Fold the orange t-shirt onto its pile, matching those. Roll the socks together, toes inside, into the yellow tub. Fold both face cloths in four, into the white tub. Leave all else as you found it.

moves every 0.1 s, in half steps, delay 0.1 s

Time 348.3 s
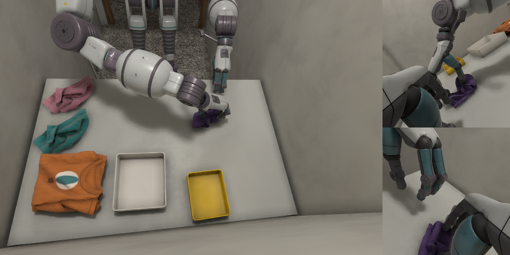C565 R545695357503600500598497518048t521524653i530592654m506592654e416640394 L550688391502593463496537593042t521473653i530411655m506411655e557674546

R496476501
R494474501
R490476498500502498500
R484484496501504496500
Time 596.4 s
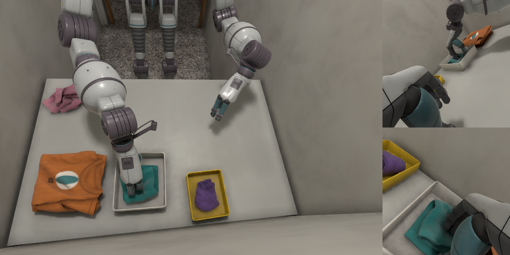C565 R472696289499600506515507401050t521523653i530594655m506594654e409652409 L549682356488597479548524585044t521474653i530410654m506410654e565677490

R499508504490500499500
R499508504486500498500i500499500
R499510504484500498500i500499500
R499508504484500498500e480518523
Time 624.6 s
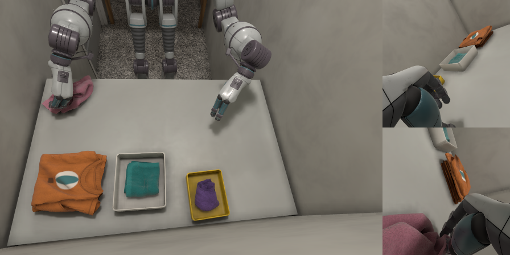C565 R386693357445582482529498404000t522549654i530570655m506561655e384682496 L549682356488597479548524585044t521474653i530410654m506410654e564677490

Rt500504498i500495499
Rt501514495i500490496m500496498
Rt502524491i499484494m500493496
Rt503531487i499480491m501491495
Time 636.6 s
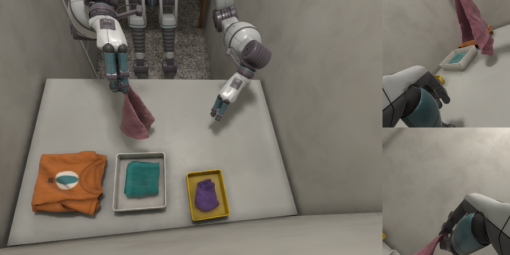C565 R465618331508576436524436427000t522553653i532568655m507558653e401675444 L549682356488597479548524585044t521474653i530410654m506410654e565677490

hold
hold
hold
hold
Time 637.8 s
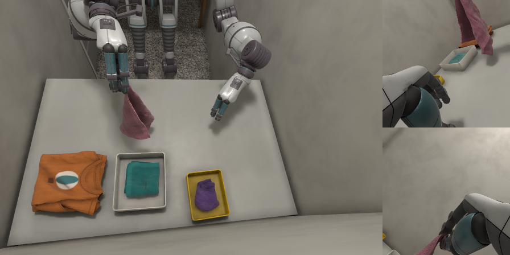C565 R465618331509576436524436427000t522553653i532568655m507558653e401675444 L549682356488597479548524585044t521474653i530410654m506410654e565677490

hold
hold
hold
hold
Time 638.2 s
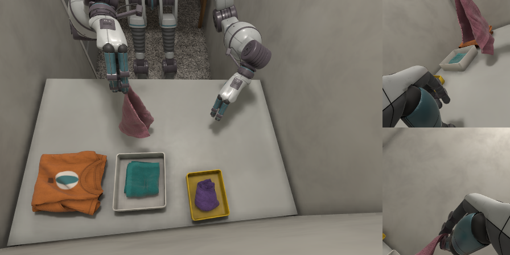C565 R465618331509576436524436427000t522553653i532568655m507558653e401675444 L549682356488597479548524585044t521474653i530410654m506410654e565677490

L494498499501496504500
L488494500503494509500
L484492500504492511500
L482490499504490511500
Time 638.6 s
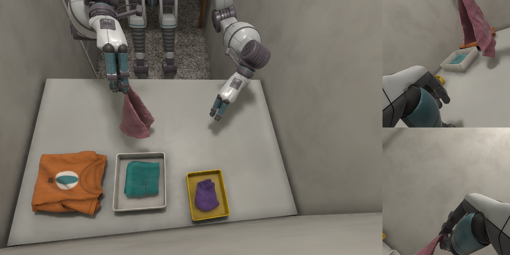C565 R465618331508576436524436427000t522553653i532568655m507558653e401675444 L548682356486597480545524586044t521474653i530410654m506410654e563678490

L478490499506488513500
L474490498506488515500
L468488497506486517500
L464486497507484519500
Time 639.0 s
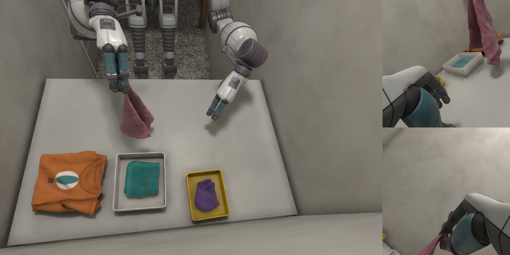C565 R465618331508576436524436427000t522553653i532568655m507558653e401675444 L542679355477596482535525590044t521474653i530410654m506410654e558679489

L458484498509480522500e470508497
L454482497511480524500e484504502
L448482496510478526500e486504502
L446480496510478526500e495502505
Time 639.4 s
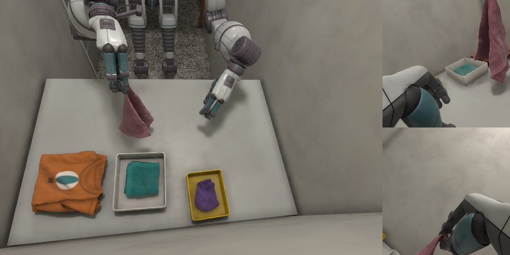C565 R465618331508576436524436427000t522553653i532568655m507558653e401675444 L533676355464592485518523596044t521474653i530410654m506410654e552681488

L442482497508478526500e508500511
L442480495506478527500e499502510
L440484497504478527500e490504515
L438486497502478527500e495504517
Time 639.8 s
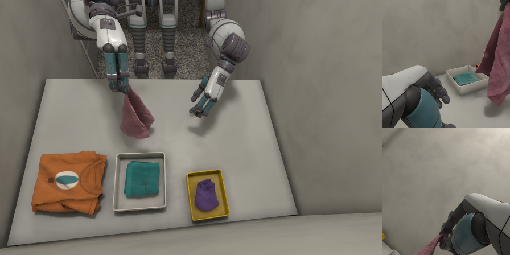C565 R465618331508576436524436427000t522553653i532568655m507558653e401675444 L521671354450585483498518598044t521474653i530410654m506410654e552681490

L442484495500480524500e500502516
L446486496500482524500e492504513
L450486496501486522500e490504511
L452490497499486518500e495502509
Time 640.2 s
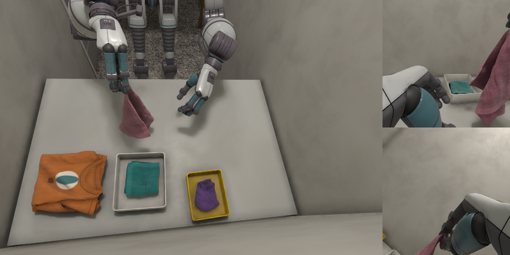C565 R465618331508576436524436427000t522553653i532568655m507558653e401675445 L509668353439575476482516597044t521474653i530410654m506410654e551682492

L458490498500488516500e499502508
L462492498500490514500e487504506
L468494497500492512500e490502502
L472494498500492510500e502500502
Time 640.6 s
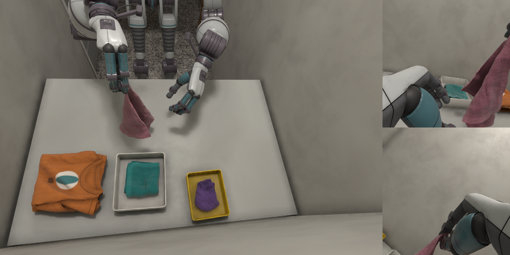C565 R465618331508576436524436427000t522553653i532568655m507558653e401675444 L500666352433568472473513595044t521474653i530410654m506410654e549683494

L484496498e508498501
L494500499500498502500e504500501
hold
hold
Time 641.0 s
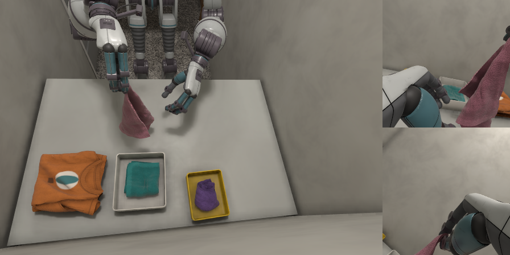C565 R465618331509576436524436427000t522553653i532568655m507558653e401675444 L497665352431566470469512594044t521474653i530410654m506410654e549682494

hold
hold
L500500500
hold
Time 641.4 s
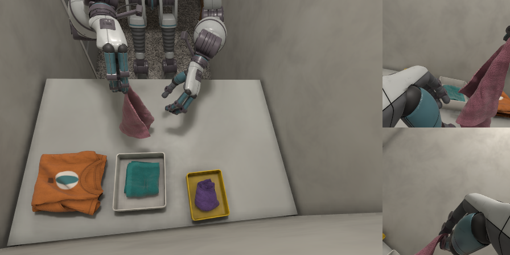C565 R465618331509576436524436427000t522553653i532568655m507558653e401675444 L497665352431566470469512594044t521474653i530410654m506410654e550683494

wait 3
L493512495
L485524490
L482532487
L484530487e509496495
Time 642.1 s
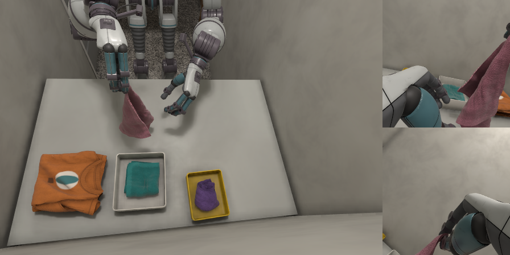C565 R465618331508576436524436427000t522553653i532568655m507558653e401675444 L496666351431566470469512594044t521474653i530410654m506410654e548683494

L484530487e529492492
L488528488e521494493
L491520493e505498497
hold
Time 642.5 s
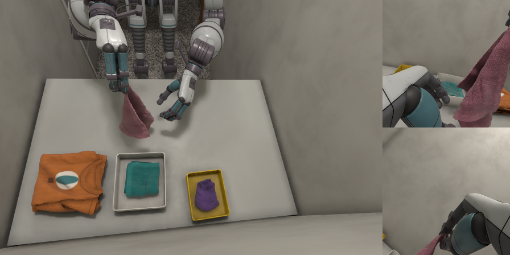C565 R465618331508576436524436427000t522553653i532568655m507558653e401675445 L492674348431566470469511595044t521474653i530410654m506410654e551682493

hold
hold
hold
hold
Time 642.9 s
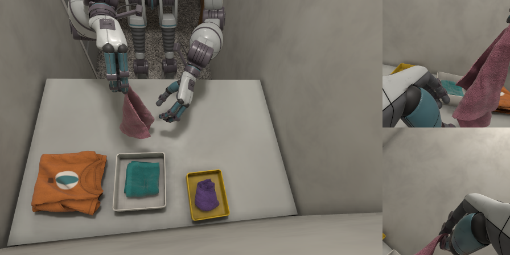C565 R465618331509576436524436427000t522553653i532568655m507558653e401675445 L491674348431566470469512595044t521474653i530410654m506410654e551682493

hold
L502500500
hold
hold
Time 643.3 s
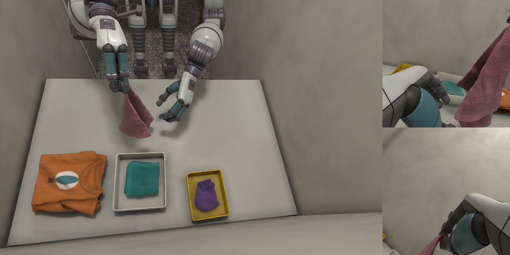C565 R465618331509576436524436427000t522553653i532568655m507558653e401675445 L492674348431566470469512594044t521474653i530410654m506410654e551682493

hold
hold
hold
hold
hold
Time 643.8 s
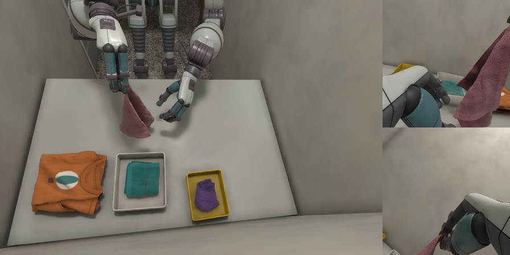C565 R465618331509576436524436427000t522553653i532568655m507558653e401675445 L492674348431566470469512594044t521474653i530410654m506410654e551682493

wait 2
L505496493t500498500m500501500
L511492483500502500500t500495500i500503500m500504500
L516488476500504500500i500504500m500505500
L516490472502506500500i500504500
L515488468502506500500t500498499i499500500m500501500
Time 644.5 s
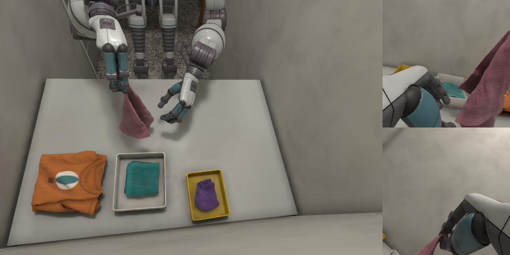C565 R465618331509576436524436427000t522553653i532568655m507558653e401675445 L493673346431566470470512595039t521471653i530411654m506412654e553681489

L514484464500506500500t500494499i500502500m500501500
L513484457500506500500t500501500i500499500m500499500
L511486451502508500500t500499500i500501500m500501500
L504484444502508500500t500503500m500500501
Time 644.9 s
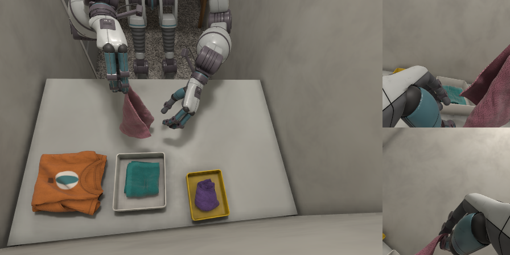C565 R465618331508576436524436427000t522553653i532568655m507558653e401675445 L496670338430566474475511596032t521466653i530414654m506415654e558678481

L495486439500506500500t500502500m500501500
L481488438500504500500m500499500
L472490443502504500500m500500499
L466492458500504500500
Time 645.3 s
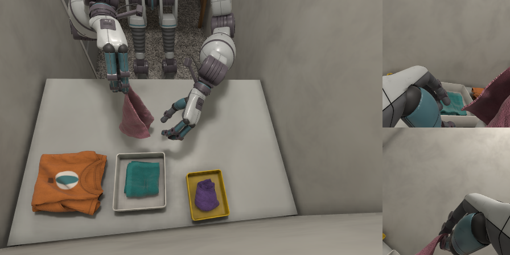C565 R465618331508576436524436427000t522553653i532568655m507558653e401675445 L495668326428566479480510597034t521469653i530414654m506415655e559673467

L463496476
L459502488500500500500
L461502492
L463504492e496496485
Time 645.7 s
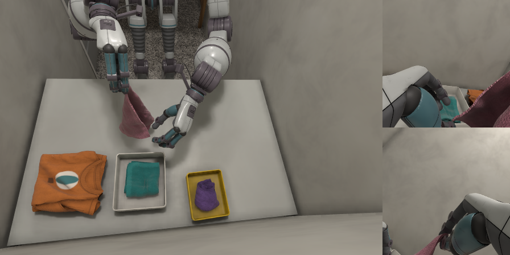C565 R465618331508576436524436427000t522553653i532568655m507558653e401675445 L489667320428566480482509598034t521469653i530415654m506415654e554671460

L466508495e514490486
L473506494e510490487
L474504496
L484502498
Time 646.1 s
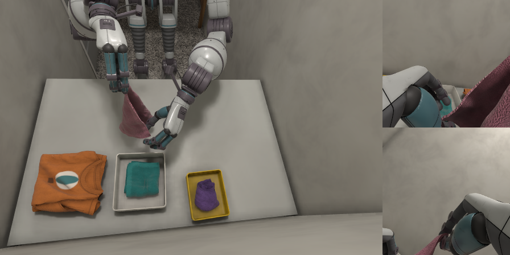C565 R465618331508576436524436427000t522553653i532568655m507558653e401675444 L481668318428566480482509598034t521469653i530415654m506415654e554670457

L492504501
hold
hold
hold
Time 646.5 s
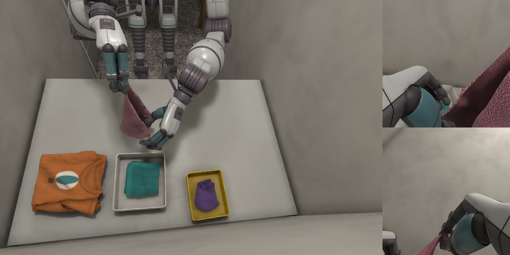C565 R465618331509576436524436427000t522553653i532568655m507558653e401675445 L478669318428566480482509598034t521469653i530415654m506415654e553670457

hold
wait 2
Lt500498500i500502500m500502500
Lt500496500i500504500m500504500
hold
